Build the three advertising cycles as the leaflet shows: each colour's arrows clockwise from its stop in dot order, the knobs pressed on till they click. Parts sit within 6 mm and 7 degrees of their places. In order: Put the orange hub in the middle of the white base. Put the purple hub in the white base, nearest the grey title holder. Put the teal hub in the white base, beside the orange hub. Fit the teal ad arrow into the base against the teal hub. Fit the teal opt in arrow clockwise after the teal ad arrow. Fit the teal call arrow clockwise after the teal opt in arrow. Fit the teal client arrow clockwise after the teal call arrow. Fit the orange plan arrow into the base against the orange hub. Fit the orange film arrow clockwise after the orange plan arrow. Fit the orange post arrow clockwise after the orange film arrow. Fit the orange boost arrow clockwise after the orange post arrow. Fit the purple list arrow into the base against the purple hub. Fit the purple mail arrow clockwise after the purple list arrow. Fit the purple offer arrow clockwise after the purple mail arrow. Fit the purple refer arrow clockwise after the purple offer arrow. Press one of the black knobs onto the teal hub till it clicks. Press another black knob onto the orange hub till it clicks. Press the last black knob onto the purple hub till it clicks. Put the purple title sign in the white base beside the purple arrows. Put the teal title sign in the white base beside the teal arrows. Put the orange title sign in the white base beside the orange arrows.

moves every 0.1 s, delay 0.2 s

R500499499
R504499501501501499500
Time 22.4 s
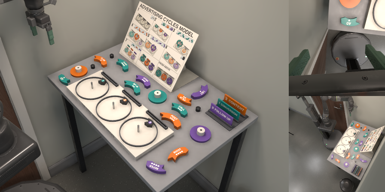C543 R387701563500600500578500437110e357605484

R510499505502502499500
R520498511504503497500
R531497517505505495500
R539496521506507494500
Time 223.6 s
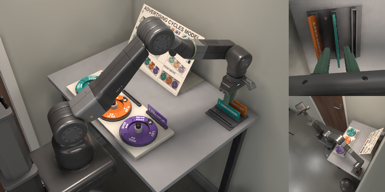C543 R592743501500600500423500437026e511644480

R499507500
R499503500500499500500
R499501500
hold
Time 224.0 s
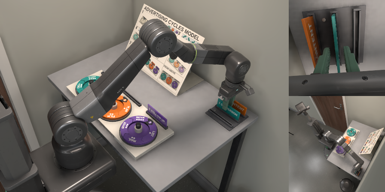C543 R592749501500600500423500437026e512647481

R499499500500500499474
hold
R499499500500500500500
hold
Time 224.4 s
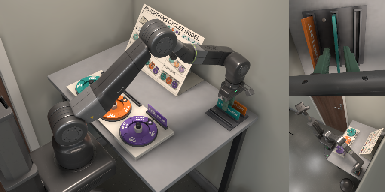C543 R592749501500600500423500436026e512647481

hold
hold
hold
hold
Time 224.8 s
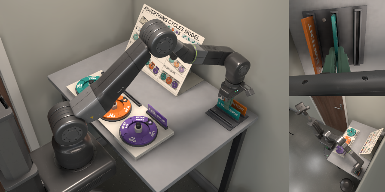C543 R592749501500600500423500436004e513647481

hold
hold
R498498499
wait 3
R499489500
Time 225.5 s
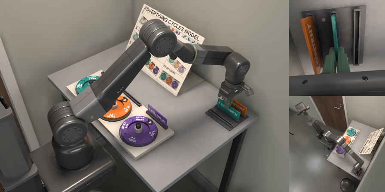C543 R592749501500600500423500436004e512646481

R497480501
R490475503
R480479507
R465486512
R451494517
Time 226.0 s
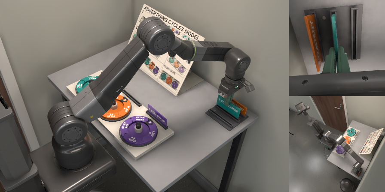C543 R590743502500600500423500436004e510643480

R443498519
R441499520
R441499519
R441499519
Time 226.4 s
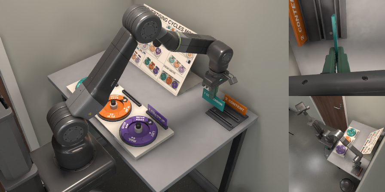C543 R572739508500600500423500436004e497632482

R441499519
R441499520
R442499520
R442499519
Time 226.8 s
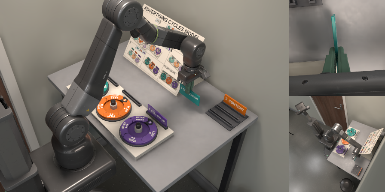C543 R547739517500600500423500436004e482623484

R442500520
R442500521
R443499521
R443499522
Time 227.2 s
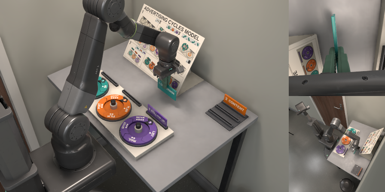C543 R522739525500600500423500436004e468617485

R443499523
R443499524
R444499525
R445499525
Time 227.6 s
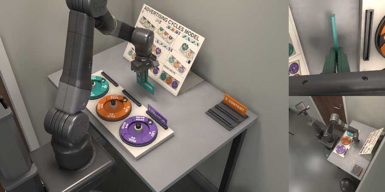C543 R498740535501600500423500436004e456614487

R446499526
R449499527
R456500525
R465500521
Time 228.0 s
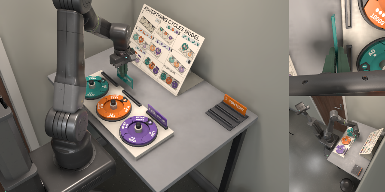C543 R474739546501600500423500436004e444613490

R476500514
R486501508
R494501503
hold
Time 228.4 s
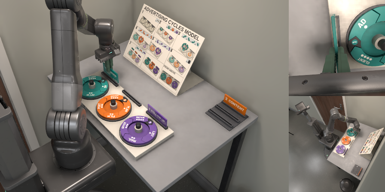C543 R459740555500600500423500436004e437615494

hold
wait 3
R502499498
hold
hold
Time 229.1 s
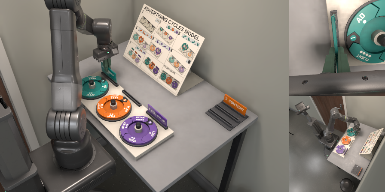C543 R457740556500600500423500436004e437615494

hold
R500501499
R500503499
R500506499
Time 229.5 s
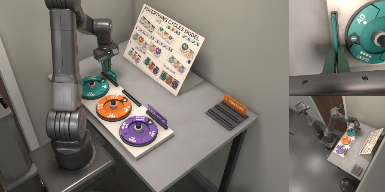C543 R458740556500600500423500436004e437615494

R500508499
R500508499
R500507499
R500505499
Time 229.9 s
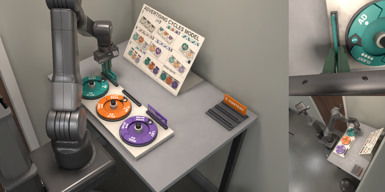C543 R457743556500600500423500436004e437616496

R500503499
hold
hold
hold
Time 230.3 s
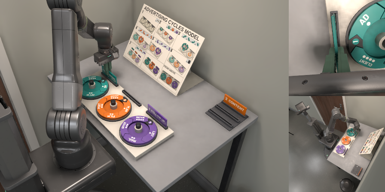C543 R457745556500600500423500436004e437617498

R500499498500500500518
hold
hold
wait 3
R500494499
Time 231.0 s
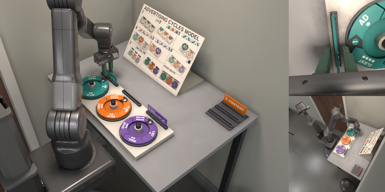C543 R457745556500600500423500436022e437617498

R500485499
R500476499
R500469499
R505473498500500500504
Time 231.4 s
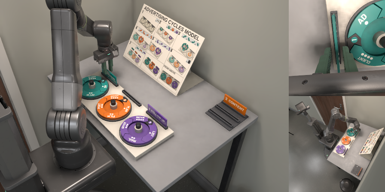C543 R457741556500600500423500436022e437616496

R513486495
R527497490
R542500485
R553500481
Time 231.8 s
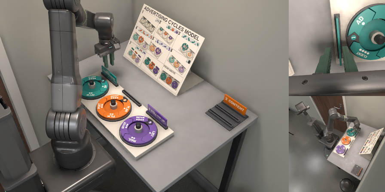C543 R461733555500600500423500436022e438613490

R557500480
R558499480500501500500
R558499480
R558499480
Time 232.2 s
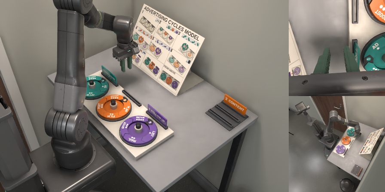C543 R483733547499600500423499436026e446613488

R558500480500500499500
R558500480
R558500480
R557499480500501499500
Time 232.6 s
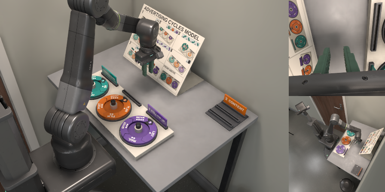C543 R508733539499600500423499437026e458615487

R557499480
R557499480
R557500480
R557499480
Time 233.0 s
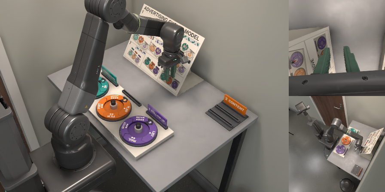C543 R533733531499600500422500437026e471619487

R557499480
R557499480
R557500480500501499500
R557500480
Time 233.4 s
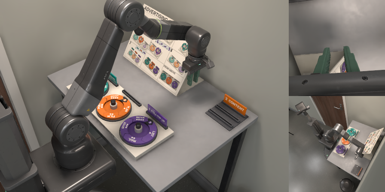C543 R558733523499600500422500437026e485626486

R557499480
R556499481
R554499481
R546500484
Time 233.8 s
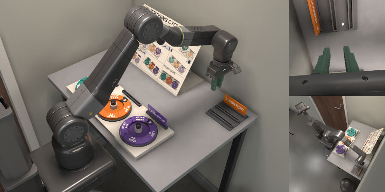C543 R583733514500600500421500438026e500636485

R532500489
R517499494
R506498497
hold
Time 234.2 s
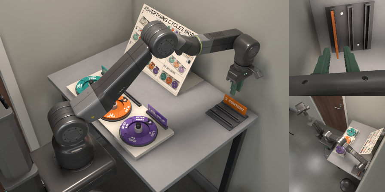C543 R600733509500600500422500438026e513649483

hold
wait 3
R498499502
R497499502
hold
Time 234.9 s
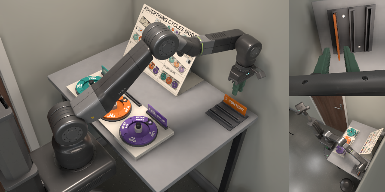C543 R601733508500600500421500438026e514651483

hold
hold
R499506500
R499513499500499500500
R498521499500498500500
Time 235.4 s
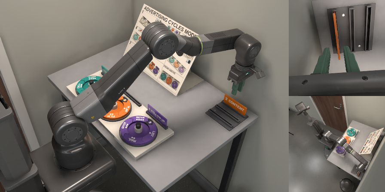C543 R601733509500600500421500438026e514650483

R498524500500498500500
R498524500
R499520500
R499515500
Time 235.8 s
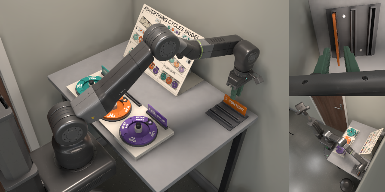C543 R600741509500600500423500436026e516653484

R499510500
R498505500
hold
R499499500
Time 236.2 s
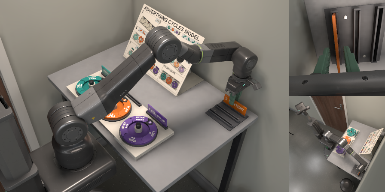C543 R601748509500600500423500436026e517656485

hold
R499500500500500500474
hold
hold
hold
